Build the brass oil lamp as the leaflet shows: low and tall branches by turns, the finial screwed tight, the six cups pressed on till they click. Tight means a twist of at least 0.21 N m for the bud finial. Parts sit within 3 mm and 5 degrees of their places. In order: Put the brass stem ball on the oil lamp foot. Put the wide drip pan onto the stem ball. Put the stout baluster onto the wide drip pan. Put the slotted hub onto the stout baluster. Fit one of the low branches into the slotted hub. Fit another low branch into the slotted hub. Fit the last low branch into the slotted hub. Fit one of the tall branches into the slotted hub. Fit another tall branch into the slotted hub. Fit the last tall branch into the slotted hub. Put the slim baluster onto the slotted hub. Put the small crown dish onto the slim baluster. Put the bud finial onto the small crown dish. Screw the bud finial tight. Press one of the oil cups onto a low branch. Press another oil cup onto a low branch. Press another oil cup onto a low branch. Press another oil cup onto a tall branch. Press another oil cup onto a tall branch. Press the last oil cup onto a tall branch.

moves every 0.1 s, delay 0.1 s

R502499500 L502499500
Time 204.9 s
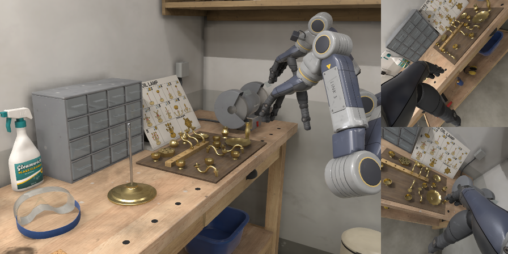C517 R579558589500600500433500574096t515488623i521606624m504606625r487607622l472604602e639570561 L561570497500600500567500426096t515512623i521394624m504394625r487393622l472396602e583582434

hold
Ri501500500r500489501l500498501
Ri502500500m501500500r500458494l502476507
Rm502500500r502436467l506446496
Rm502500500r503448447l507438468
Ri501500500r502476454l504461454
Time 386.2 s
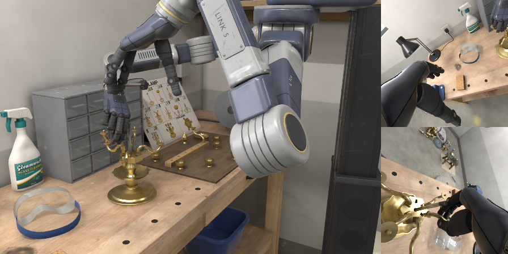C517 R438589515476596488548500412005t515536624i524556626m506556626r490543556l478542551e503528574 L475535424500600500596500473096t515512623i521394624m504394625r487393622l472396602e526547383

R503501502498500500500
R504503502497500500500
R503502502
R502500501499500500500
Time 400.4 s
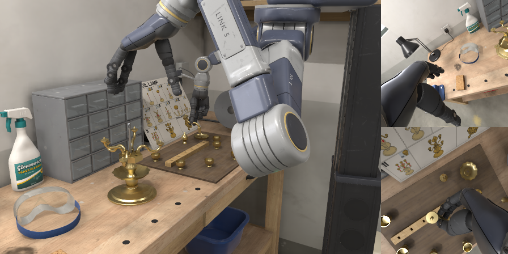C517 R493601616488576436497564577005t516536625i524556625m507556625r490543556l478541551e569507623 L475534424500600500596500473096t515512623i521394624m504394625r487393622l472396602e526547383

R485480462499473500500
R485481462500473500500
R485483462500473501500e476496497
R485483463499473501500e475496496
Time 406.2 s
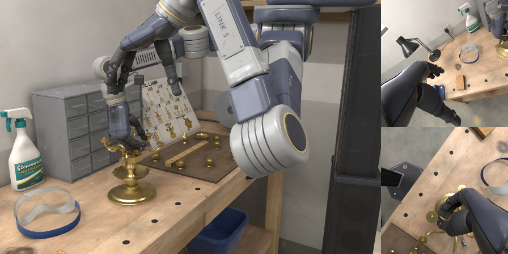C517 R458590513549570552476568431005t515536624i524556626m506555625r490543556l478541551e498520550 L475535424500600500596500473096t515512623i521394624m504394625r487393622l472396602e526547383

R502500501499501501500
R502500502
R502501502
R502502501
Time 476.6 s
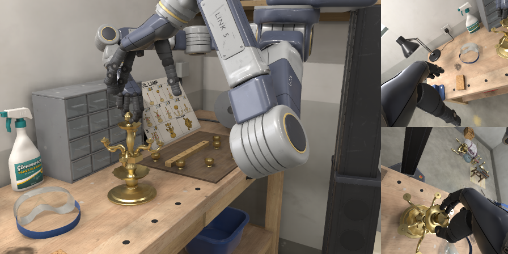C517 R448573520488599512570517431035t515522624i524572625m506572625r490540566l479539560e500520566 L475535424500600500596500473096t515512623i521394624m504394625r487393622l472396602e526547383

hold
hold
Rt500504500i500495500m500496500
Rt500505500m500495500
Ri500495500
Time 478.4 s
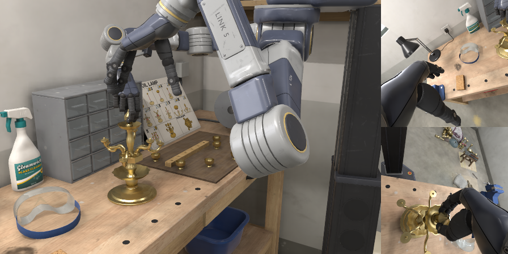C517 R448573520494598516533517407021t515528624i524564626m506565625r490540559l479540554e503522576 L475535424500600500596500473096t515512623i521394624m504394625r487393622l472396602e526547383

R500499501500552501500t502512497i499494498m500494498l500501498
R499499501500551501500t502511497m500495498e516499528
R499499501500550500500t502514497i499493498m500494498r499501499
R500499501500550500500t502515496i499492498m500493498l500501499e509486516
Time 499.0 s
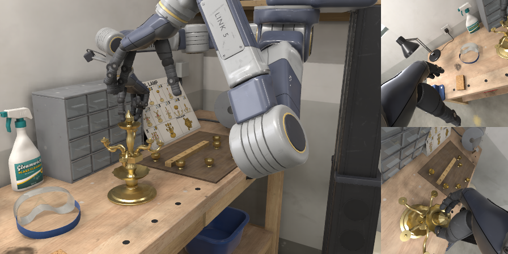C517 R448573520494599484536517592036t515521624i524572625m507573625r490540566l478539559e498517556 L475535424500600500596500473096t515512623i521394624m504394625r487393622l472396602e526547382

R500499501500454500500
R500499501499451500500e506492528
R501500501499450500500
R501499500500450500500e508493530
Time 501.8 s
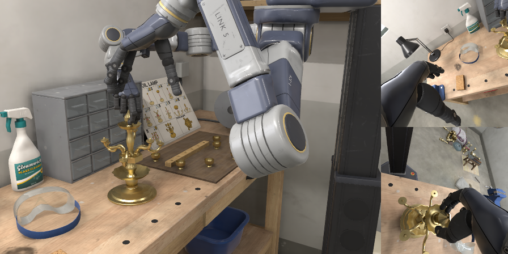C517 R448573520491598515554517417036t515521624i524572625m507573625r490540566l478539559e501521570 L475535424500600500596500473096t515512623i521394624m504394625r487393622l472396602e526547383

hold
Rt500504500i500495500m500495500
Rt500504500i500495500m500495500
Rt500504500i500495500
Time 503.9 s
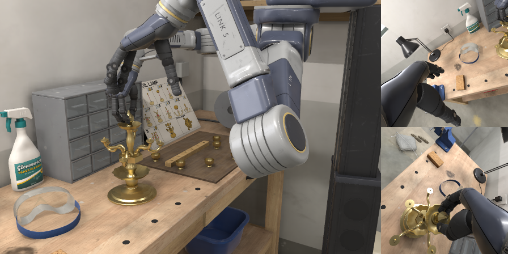C517 R448573520511598514440517422019t514529624i525563625m507564624r490542557l478542551e511519591 L475535424500600500596500473096t515512623i521394624m504394625r487393622l472396602e526547383

R501499501501538500500
R501499501500538500500
R502499501500534500500e494488492
R502499500500527500500
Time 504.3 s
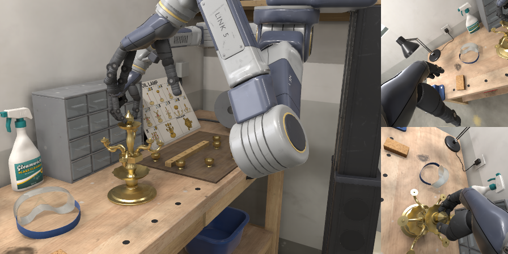C517 R448573520516599506407517467019t514529624i525563625m507564624r489543556l478542551e510514590 L475535424500600500596500473096t515512623i521394624m504394625r487393622l472396602e526547383

R501499500500518499500
R502499500500511499500t508535485
hold
hold
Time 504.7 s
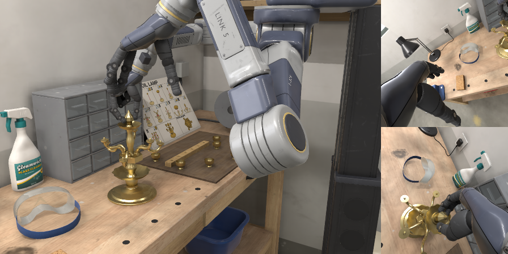C517 R448573521517599501402517490019t514529624i525564625m507564624r489543556l478542551e509513589 L475535424500600500596500473096t515512623i521394624m504394625r487393622l472396602e526547383

R502499500500504500500
R502499500500508500500
R501499500501513499500e495495492
R501499500501519499500
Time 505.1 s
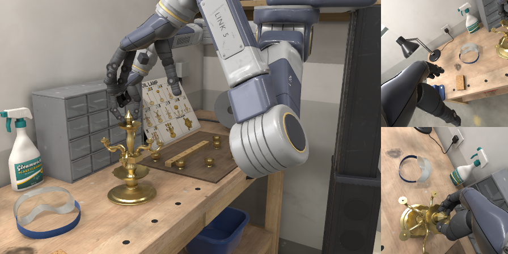C517 R448573521517599500401517498019t514529624i525564625m507564624r489543556l478542551e508512587 L475535424500600500596500473096t515512623i521394624m504394625r487393622l472396602e526547383

R502499500500523500500
R502499500500524500500e492497486
R501499500500521499500
R501499500500516500500
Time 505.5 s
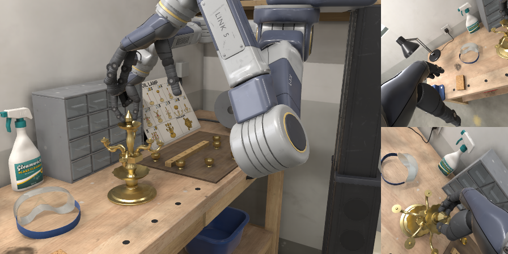C517 R448573521517598495406517530019t514529624i525563625m507564624r489543556l478542551e505510582 L475534424500600500596500473096t515512623i521394624m504394625r487393622l472396602e527547383

R501499500500511500500t510535484
R501499500500507499500
hold
hold
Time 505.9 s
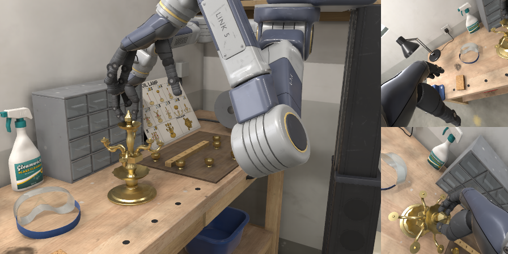C517 R448573521516598493412517543019t514529624i525563625m507564624r489543556l478542551e505511580 L475535424500600500596500473096t515512623i521394624m504394625r487393622l472396602e527547383

R501499500500504500500
R501499500500508500500
R501499500500514500500e496499491
R501499500500519500500
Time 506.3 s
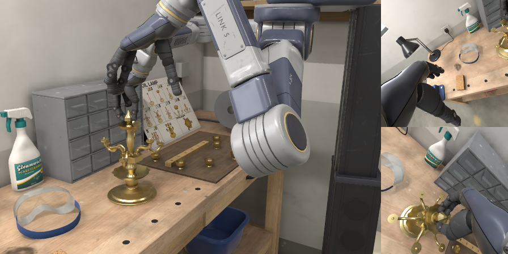C517 R448573521515599492415517551019t515529624i525563625m507564624r489543556l478542551e504511578 L475535424500600500596500473096t515512623i521394624m504394625r487393622l472396602e527547383

R501499500500523500500
R501499500500524500500e494499484
R501499500499521499500
R501499501499517499500
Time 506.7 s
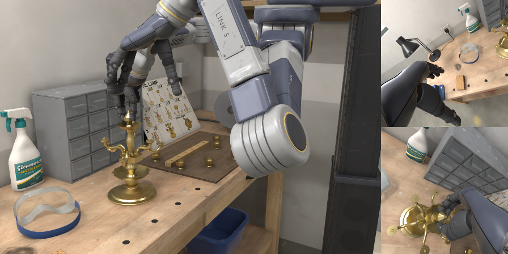C517 R448573520511599487436517575019t514529624i525563625m507564624r489543556l478542551e501511572 L475535424500600500596500473096t515512623i521394624m504394625r487393622l472396602e526547382

R501499501500512500500
R501499500500507500500t512535484
hold
hold
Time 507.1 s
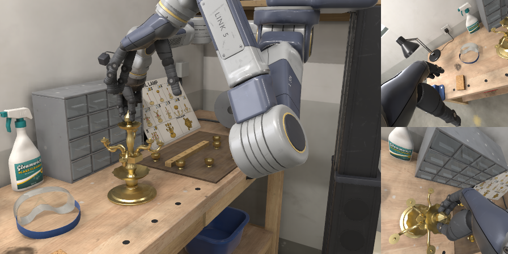C517 R448573520509599486448517583019t513529624i525563625m507564625r489543556l478542551e501511570 L475535424500600500596500473096t515512623i521394624m504394625r487393622l472396602e526547382

R501499501500505500500
R501499501500511500500
R501499501500518499500
R501499501499523499500t513535484i495482493m498483493
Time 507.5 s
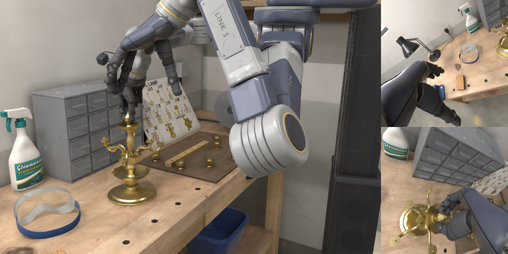C517 R448573520507599485457517589019t513529624i525563625m507564625r489543556l478542551e500512568 L475535424500600500596500473096t515512623i521394624m504394625r487393622l472396602e526547382

R501499501499524500500e496502485
R501499501500521500500
R502500501500515500500
R502499501500509500500
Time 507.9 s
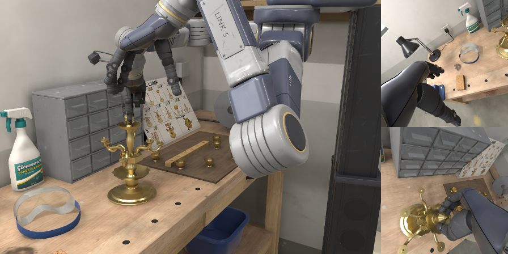C517 R448573520502599483486517598019t515529624i523563625m506564625r489543556l478542551e499513563 L475535424500600500596500473096t515512623i521394624m504394625r487393622l472396602e526547383

hold
hold
hold
R503499501499506499500
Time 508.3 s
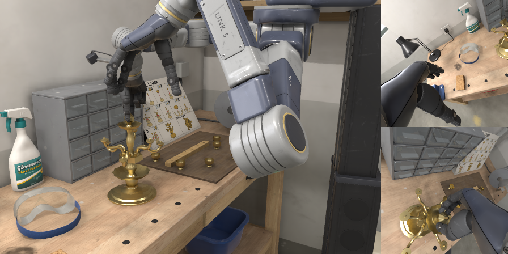C517 R448573520501599483490517598019t515529624i523563625m506564625r489543556l478542551e499513562 L475535424500600500596500473096t515512623i521394624m504394625r487393622l472396602e526547383

R503499501499512500500
R503499501500517500500
R503499501500519500500
R504500500499516499500
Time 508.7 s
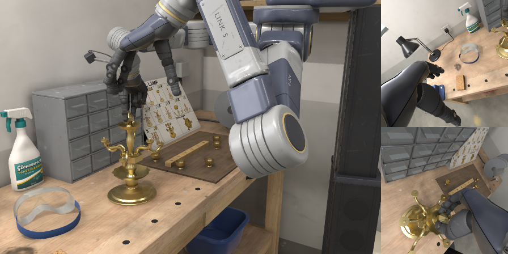C517 R447574521498599484512516598001t528543620i522557623m506562624r489543556l478542551e498515559 L475535424501600500596500473096t515512623i521394624m504394625r487393622l472396602e526547383

R506499497499510499500t493521490i499487495m499484493
R505498495499504500500t492511495i500487495m499485493
Rt492511495
Rt492513494i498485495m500487494
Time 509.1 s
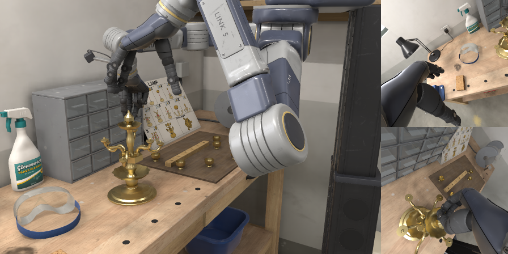C517 R448573522496599484521517596000t528552617i523557624m505557623r489543556l478542551e498516558 L475534424500600500596500473096t515512623i521394624m504394625r487393622l472396602e526547383

Rm500487494
R501499499500500500500t492514493i497484494m500486494
Ri498483493m500485493
Rt493515492i499483493
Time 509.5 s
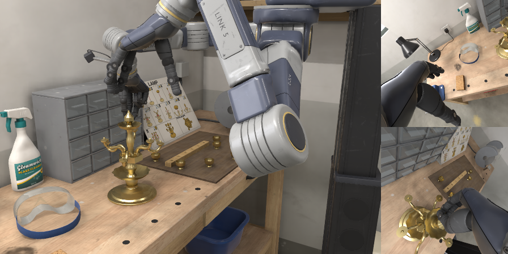C517 R447573523496599484522516596000t527552618i521557624m505555623r489543556l478542551e498516558 L475535424500600500596500473096t515512623i521394624m504394625r487393622l472396602e526547383

R502499496
Rt496515492m501487493
Rt495508496i498488495m501492496r500500501l501499501
Rt492489503i499502499m501505500r501497503l501498503
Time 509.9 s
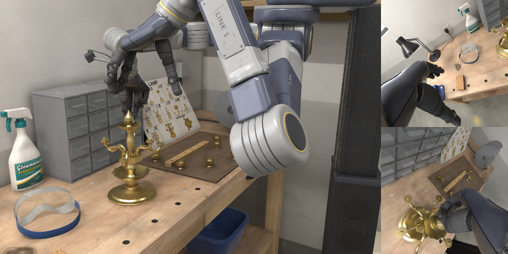C517 R448573523497599485522516596000t528552618i524557625m508554623r489543556l478542551e498516559 L475534424500600500596500473096t515512623i521394624m504394625r487393622l472396602e526547383

Rt489472506i501514501m499515502r501498506l501498507
Rt489468506i501516501m500518502r500499508l501498507
Rt488466507i500513501m500515502r500500507
Rt487466505i499505500m500507500l500500502
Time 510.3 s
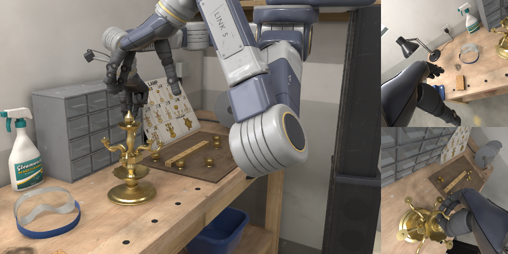C517 R447573524496599484523516596019t524537620i524572626m507571625r490540564l479539558e498515559 L475535424501600500596499473096t515512623i521394624m504394625r487393622l472396602e526547383

Rt485470503m500502500l500500501
hold
Rt500504501i500499500
Rt504511501m500499500
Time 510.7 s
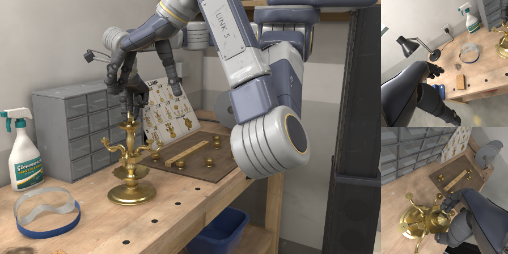C517 R448573521496599484521516596049t510509624i524573626m507573625r490540566l479539559e498516558 L475535423500600500596500473096t515512623i521394624m504394625r487393622l472396602e526547382

hold
Rt503506500
hold
hold
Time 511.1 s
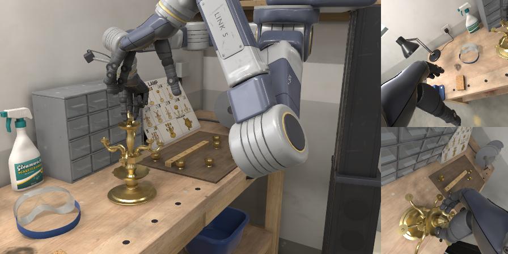C517 R447573522496599484522517596037t514520625i524572626m507572625r490540566l479539559e498516558 L475535424500600500596500473096t515512623i521394624m504394625r487393622l472396602e526547383

hold
hold
hold
hold
